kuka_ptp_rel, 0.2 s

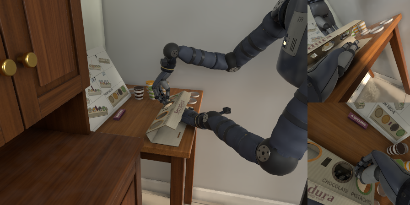R joints 31 32 -29 94 39 -94 36, 518 -229 857, -40 13 -90, 90 -10 -42, 0, tips 16 45 121, 21 56 125, 4 58 123, -13 60 122, -28 61 109. L joints 19 6 -68 81 -5 -22 40, 410 -189 753, 17 -45 -88, -65 62 -44, 29, tips 56 -104 74, 26 -143 97, 4 -152 105, -18 -144 98, -40 -123 85. Torso joints 739. Base. Camera 393 803 1302, 16 -90 -40, -99 -17 -1

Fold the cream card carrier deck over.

R: PTP_REL {A1 -2.27, A2 1.19, A3 0.54, A4 4.38, A5 -2.98, A6 2.44, A7 2.51}
R: GRIP(33.1)
R: SET_thumb({thumb_x -0.5, thumb_y -20.6, thumb_z 2.3})
R: SET_index({index_x 0.1, index_y 18.0, index_z 1.1})
R: SET_middle({middle_x 0.0, middle_y 11.5, middle_z 0.6})
R: SET_ring({ring_x 1.0, ring_y 8.9, ring_z 0.0})
R: SET_little({little_x -0.5, little_y 12.9, little_z 0.1})
L: PTP_REL {A1 0.07, A2 0.01, A3 -0.03, A4 -0.12, A5 0.13, A6 0.11, A7 -0.01}
L: GRIP(29.0)
L: SET_middle({middle_x 0.4, middle_y -0.4, middle_z -1.0})
L: SET_little({little_x -0.8, little_y 0.9, little_z 0.7})
SET_base({forward -0.2, left 0.0, turn_left -0.04})
